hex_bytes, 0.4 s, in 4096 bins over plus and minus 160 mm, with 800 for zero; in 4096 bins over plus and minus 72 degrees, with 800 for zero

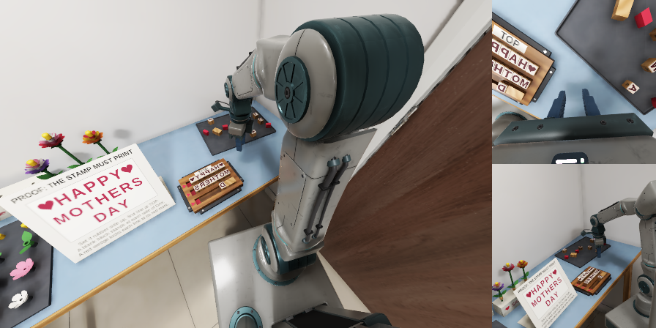R -20 457 456, -1 100 -1, 28 1 96, 32. Camera 531, 0 79 62, 100 0 0

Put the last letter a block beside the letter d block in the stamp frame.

7DECF081D7FD80FB3FB5F
